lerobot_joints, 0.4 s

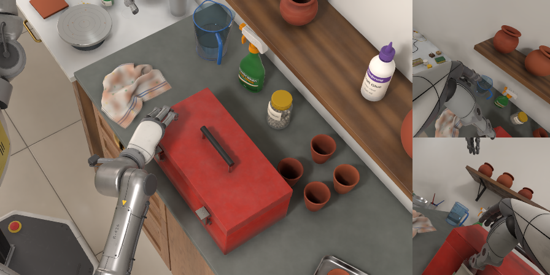R joints 65 28 -56 110 -133 33 -153, 487 217 178, 19 61 -77, 25 73 63, 76, tips 11 5 134, 25 97 135, 6 98 135, -11 98 131. L joints 58 124 -15 127 -87 97 -32, 401 430 440, 74 -8 -67, 10 -97 23, 104, tips 9 10 133, 25 -112 135, 7 -113 135, -11 -113 131. Torso joints 703. Camera 766 -678 1621, -9 53 -85, 98 19 1
{"right_j1.pos": 64.7, "right_j2.pos": 27.8, "right_j3.pos": -56.1, "right_j4.pos": 109.6, "right_j5.pos": -132.8, "right_j6.pos": 33.3, "right_j7.pos": -153.0, "right_grip.pos": 74, "right_thumb_x.pos": 11.2, "right_thumb_y.pos": 5.2, "right_thumb_z.pos": 134.0, "right_index_x.pos": 24.7, "right_index_y.pos": 97.5, "right_index_z.pos": 135.4, "right_middle_x.pos": 6.4, "right_middle_y.pos": 97.9, "right_middle_z.pos": 135.3, "right_ring_x.pos": -11.2, "right_ring_y.pos": 98.4, "right_ring_z.pos": 131.3, "left_j1.pos": 57.9, "left_j2.pos": 124.5, "left_j3.pos": -15.3, "left_j4.pos": 127.3, "left_j5.pos": -86.5, "left_j6.pos": 97.0, "left_j7.pos": -32.1, "left_grip.pos": 100, "left_thumb_x.pos": 8.8, "left_thumb_y.pos": 9.9, "left_thumb_z.pos": 133.1, "left_index_x.pos": 24.9, "left_index_y.pos": -112.4, "left_index_z.pos": 134.9, "left_middle_x.pos": 6.5, "left_middle_y.pos": -112.6, "left_middle_z.pos": 135.3, "left_ring_x.pos": -11.4, "left_ring_y.pos": -113.2, "left_ring_z.pos": 131.3, "t1.pos": 703.1}

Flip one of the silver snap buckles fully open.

{"right_j1.pos": 57.8, "right_j2.pos": 29.0, "right_j3.pos": -55.1, "right_j4.pos": 113.6, "right_j5.pos": -138.7, "right_j6.pos": 30.1, "right_j7.pos": -152.7, "right_grip.pos": 75, "right_thumb_x.pos": 10.4, "right_thumb_y.pos": 3.0, "right_thumb_z.pos": 134.0, "right_index_x.pos": 24.7, "right_index_y.pos": 97.7, "right_index_z.pos": 134.9, "right_middle_x.pos": 6.4, "right_middle_y.pos": 98.0, "right_middle_z.pos": 135.3, "right_ring_x.pos": -11.3, "right_ring_y.pos": 98.4, "right_ring_z.pos": 131.3, "left_j1.pos": 57.8, "left_j2.pos": 124.4, "left_j3.pos": -15.6, "left_j4.pos": 127.1, "left_j5.pos": -86.8, "left_j6.pos": 96.8, "left_j7.pos": -32.3, "left_grip.pos": 100, "left_thumb_x.pos": 8.8, "left_thumb_y.pos": 9.9, "left_thumb_z.pos": 133.1, "left_index_x.pos": 24.9, "left_index_y.pos": -112.4, "left_index_z.pos": 134.9, "left_middle_x.pos": 6.5, "left_middle_y.pos": -112.6, "left_middle_z.pos": 135.3, "left_ring_x.pos": -11.4, "left_ring_y.pos": -113.2, "left_ring_z.pos": 131.3, "t1.pos": 702.9}
